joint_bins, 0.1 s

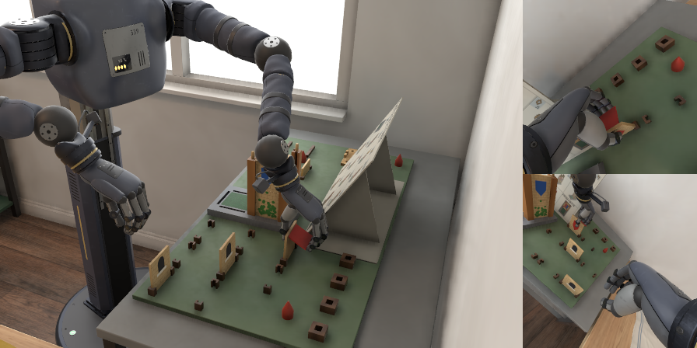R joints 89 80 -99 119 77 -45 13, 481 -300 214, 0 0 -100, 86 50 0, 17, tips 15 31 125, 21 63 125, 4 62 126, -13 63 121, -28 65 109. L joints 82 6 -114 60 62 -60 89, 652 32 69, -13 -4 -99, -94 -31 13, 44, tips 15 -16 124, 21 -75 125, 4 -75 125, -13 -75 122, -27 -72 109. Torso joints 763. Base. Camera 1214 -785 784, -56 68 -48, 76 65 2

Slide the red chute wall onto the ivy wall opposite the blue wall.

128 128 128 128 128 128 128 45 128 128 128 128 128 128 128 128 128 128 128 128 128 128 128 131 130 129 132 129 125 128 79 128 128 128 128 128 128 128 128 128 128 128 128 128 128 128 128 128 128 128
